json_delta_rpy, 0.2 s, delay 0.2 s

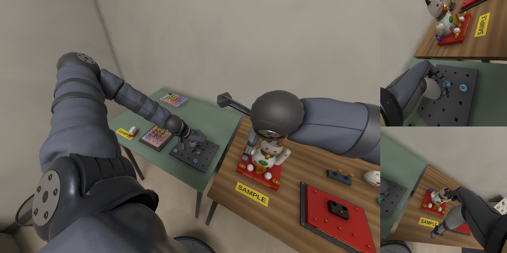R 433 84 270, 0 0 -100, 100 0 0, 96, tips 15 -12 123, 21 106 124, 4 106 125, -13 107 122, -28 104 102. L 435 295 53, 3 -1 -100, -83 55 -3, 4, tips 15 -33 124, 16 -61 125, 7 -44 69, -9 -40 61, -21 -39 56. Base. Camera 111 55 601, 53 49 -69, 67 -74 0

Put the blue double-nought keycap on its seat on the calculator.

{"left": {"position": {"x": -16.4, "y": 40.0, "z": 0.0}, "grip": 0.00, "middle": {"middle_x": 0.0, "middle_y": 0.0, "middle_z": -1.6}, "ring": {"ring_x": 0.1, "ring_y": -0.9, "ring_z": -1.6}, "little": {"little_x": -0.3, "little_y": -1.1, "little_z": -1.1}}}
